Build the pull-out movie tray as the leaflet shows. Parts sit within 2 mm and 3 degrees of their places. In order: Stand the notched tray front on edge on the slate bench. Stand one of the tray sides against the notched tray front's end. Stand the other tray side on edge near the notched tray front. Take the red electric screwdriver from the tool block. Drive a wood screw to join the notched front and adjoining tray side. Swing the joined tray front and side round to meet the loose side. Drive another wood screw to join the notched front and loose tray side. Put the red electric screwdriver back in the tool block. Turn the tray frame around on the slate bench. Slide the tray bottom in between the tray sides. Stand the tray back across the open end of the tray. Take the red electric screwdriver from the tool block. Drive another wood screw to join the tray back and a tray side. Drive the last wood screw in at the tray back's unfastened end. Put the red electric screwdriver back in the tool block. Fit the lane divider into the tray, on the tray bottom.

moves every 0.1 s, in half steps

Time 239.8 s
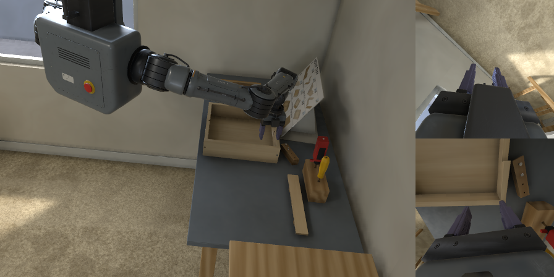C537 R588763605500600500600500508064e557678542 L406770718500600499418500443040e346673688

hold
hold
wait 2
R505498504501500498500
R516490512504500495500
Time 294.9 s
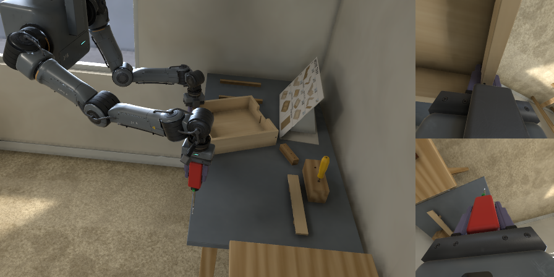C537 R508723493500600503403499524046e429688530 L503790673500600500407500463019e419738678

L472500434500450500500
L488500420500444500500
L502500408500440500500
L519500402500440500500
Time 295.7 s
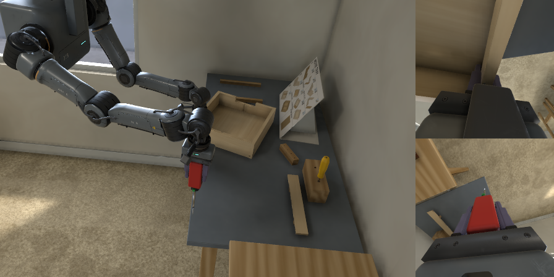C537 R508723493500600503403500524046e429688530 L510790636499600500460500408019e428733669

L556500430498456499500
L553500440498462499500
L549500449498468499500
L541500459498472499500
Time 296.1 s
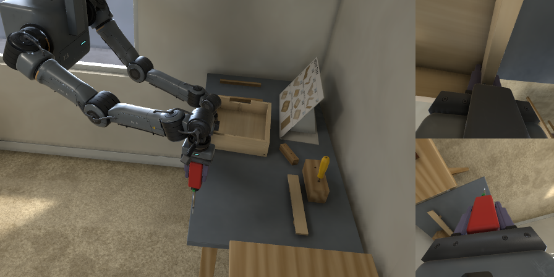C537 R508723493500600503403500524046e429688530 L523790622499600500489500401019e442721661

L534500468500478500500
L519500482501486498500
hold
L500500500
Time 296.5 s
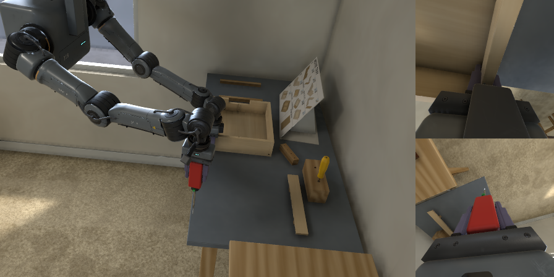C537 R508723493500600503403499524046e429688530 L527790618499600500495500400019e448712656

L500500500500494500500
hold
hold
R507502518499498494500
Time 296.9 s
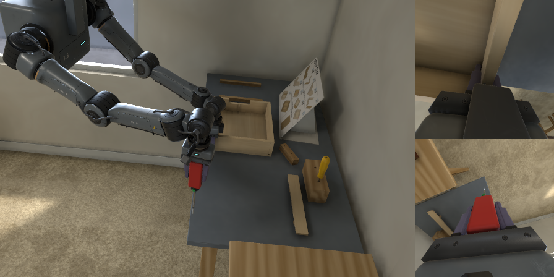C537 R508723493500600503403500524046e429688530 L527790618499600500495500400019e448712656

R511508538500496487500
R516516562499494479500
R518520576498492473500
R515524586497492470500
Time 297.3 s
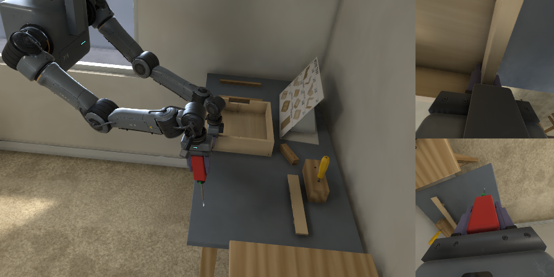C537 R512727508518598501403518519046e427702540 L527790618499600500495500400019e448712656

R510524586497492470500
R506526585496492472500
R504526584495492471500
R500528586495492471500
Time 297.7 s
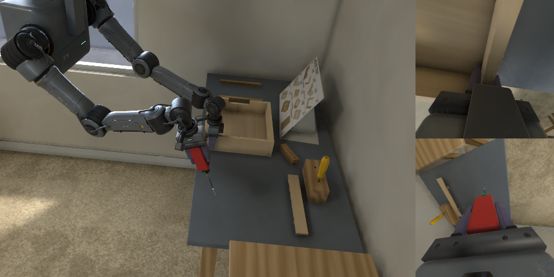C537 R513733527540592500409539512046e417719555 L527790618499600500495500400019e448712656

R495528586495492471500
R490530586495492471500
R486532585495492471500
R481532584493492470500
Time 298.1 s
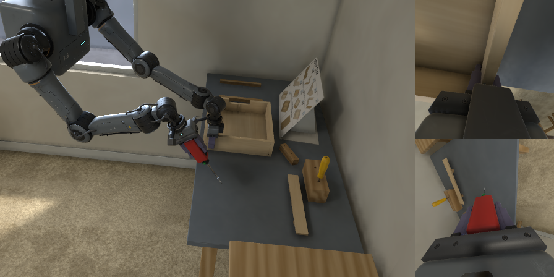C537 R511740546559580498420559505046e401732563 L527790618499600500495500400019e448712656

R477534583492492471500
R473536585492494471500e401536442
R469536587493494470500e411520419
R463540588492494471500e427502404
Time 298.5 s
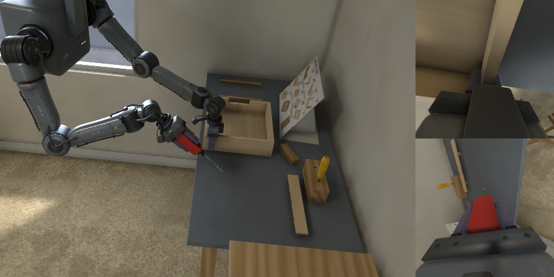C537 R504748565576565497435576497046e380740550 L527790618499600500495500400019e448712656

R460542585492494471500e450490417
R455544586492494471500e466492449
R447546586491496473500e472502487
R443546585489496472500e470512520
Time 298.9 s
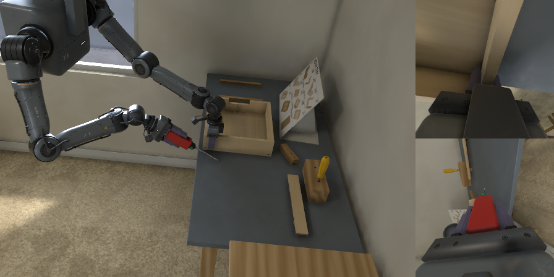C537 R495757582587549497451587490046e371739538 L527790618499600500495500400019e448712656

R440546585490498470500
R437548586490498470500
R435548586489498472500
R427550586489498472500
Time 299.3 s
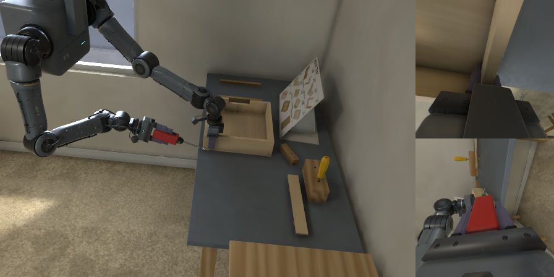C537 R479769603597525495474595481046e363743549 L527790618499600500495500400019e448712656

R423550588490500470500
R422550586489500472500
R425546579489500474500
R444536558495500481500
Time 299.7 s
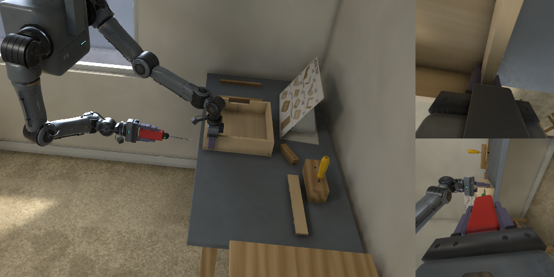C537 R464779619600507494492596474046e357744567 L527790618499600500495500400019e448712656

R465522536497498488500
R486508515
R495502504
hold
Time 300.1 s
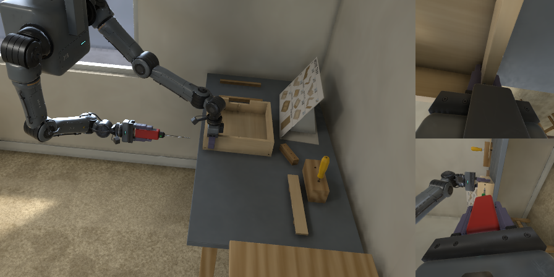C537 R459782624600501495497596472046e355744573 L527790618499600500495500400019e448712656

hold
R508498499
R517498498
R528498496
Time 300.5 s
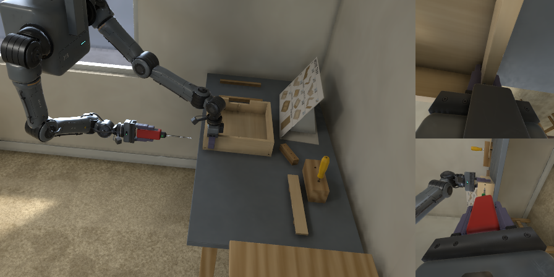C537 R461782624600501495497596472046e356744574 L527790618499600500495500400019e448712656

R534500495
R535500497
R532500497
R523498500
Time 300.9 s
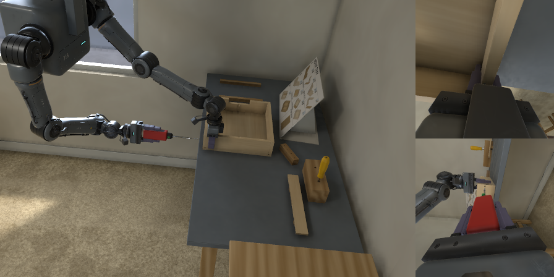C537 R469782623600501495497596472046e361744575 L527790618499600500495500400019e448712656

R513498500
R506500499
hold
hold
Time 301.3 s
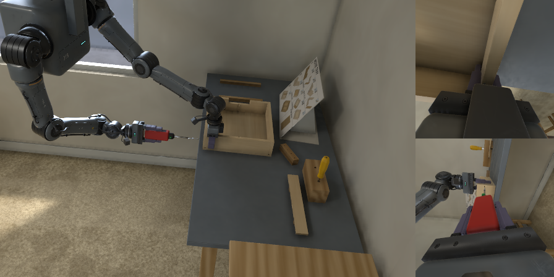C537 R470782623600501495497596472046e362744575 L527790618499600500495500400019e448712656

hold
hold
R501498498498500499500
R505500496
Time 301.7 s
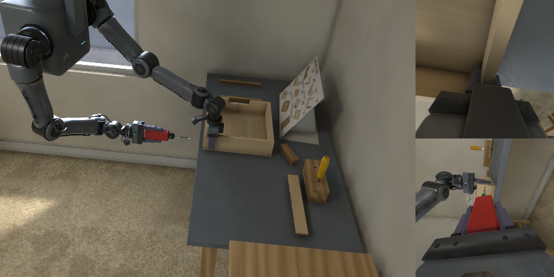C537 R470782623600501495498596472046e362744575 L527790618499600500495500400019e448712656

R511500496500502497500
R512500497
R510500500
R510500500
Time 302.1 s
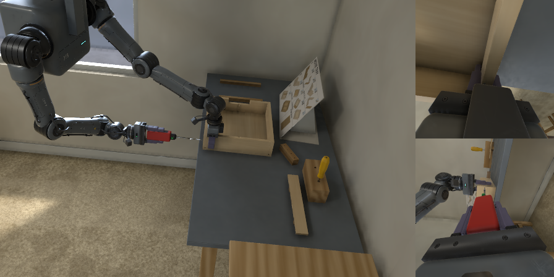C537 R472782622600500494498596472046e364743577 L527790618499600500495500400019e448712656

R511498498
R513498500
R511498498
R511498498
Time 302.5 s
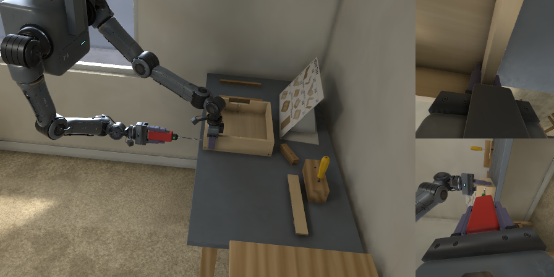C537 R474783622600500494498596472046e365743577 L527790618499600500495500400019e449712656

R517498498498500499500
R521496496
R502498501500500500500 L502500501500500500500
R498496499
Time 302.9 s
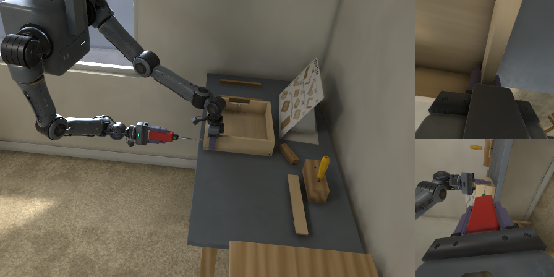C537 R474783623600501495498596471046e366743577 L528790618499600500495500400019e449711656

hold
hold
hold
hold
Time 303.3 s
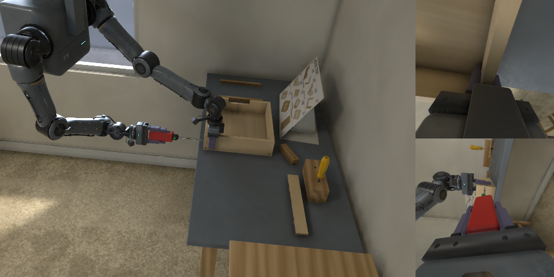C537 R475783622600501495498596471046e366743577 L528790618499600500495500400019e449711656

R498498499500500497500
R500498497
R502498497
R507498498500502500500
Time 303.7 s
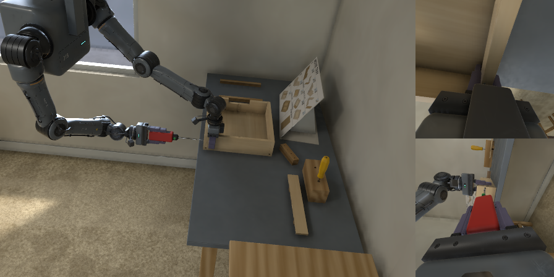C537 R475783622600500495498596471046e366743576 L528790618499600500495500400019e449711656

R511498498
R513498500
R511498498
R507498500
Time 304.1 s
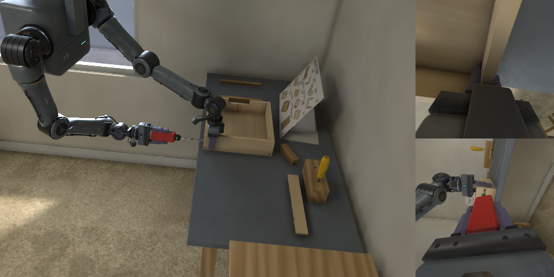C537 R477782622600500494498596471046e367743577 L528790618499600500494500400019e449711656

R504500501
hold
hold
hold
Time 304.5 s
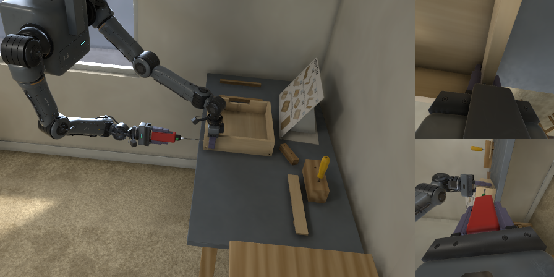C537 R478783622600500494498596471046e368743578 L528790618499600500494500400019e449711656

hold
hold
R504498501
R512498501
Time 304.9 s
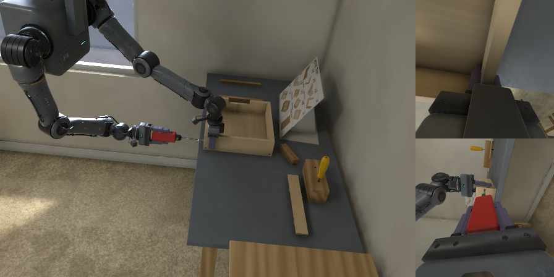C537 R478783622600500494498596471046e368743578 L527790618499600500494500400019e449711656

R514498501
R517496501
R521496499
R524494498
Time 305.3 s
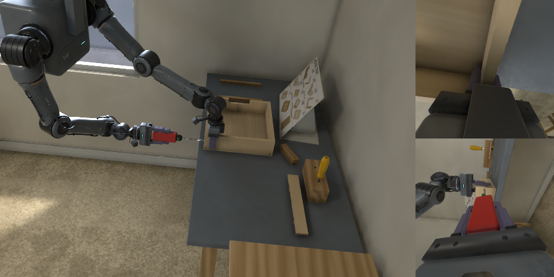C537 R479783622600501494498596471046e369742579 L528790618500600500495500400019e450710656

R525494497
hold
R525494497
hold
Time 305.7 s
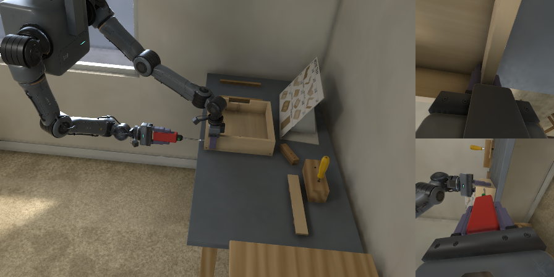C537 R480783622600500494498596471046e369742579 L528790618500600500495500400019e450709656

R526494495
hold
R525494497
R525494497
